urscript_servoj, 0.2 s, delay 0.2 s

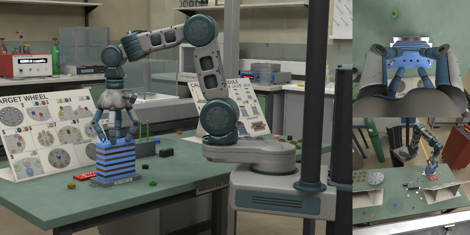R joints -13 8 6 108 0 67 -10, 560 68 1008, 0 0 -100, 97 26 0, 59, tips 0 -39 156, 39 0 157, 0 39 157, -39 0 157. Torso joints 581. Base. Camera -112 1550 1342, 30 -94 -16, -95 -30 1
servoj([-0.2296, 0.1404, 0.1013, 1.8778, -0.0006, 1.1612, -0.1691])
rq_move(161)
set_thumb([0.000, -0.039, 0.156])
set_index([0.039, 0.000, 0.157])
set_middle([0.000, 0.039, 0.157])
set_ring([-0.039, 0.000, 0.157])
set_torso([0.581])
set_base([0.000, 0.000, 0.0000])

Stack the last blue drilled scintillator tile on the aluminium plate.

servoj([-0.2299, 0.1402, 0.1027, 1.8796, -0.0006, 1.1576, -0.1689])
rq_move(104)
set_thumb([0.000, -0.064, 0.158])
set_index([0.062, 0.000, 0.159])
set_middle([0.000, 0.063, 0.159])
set_ring([-0.063, 0.000, 0.159])
set_base([0.000, 0.000, 0.0001])
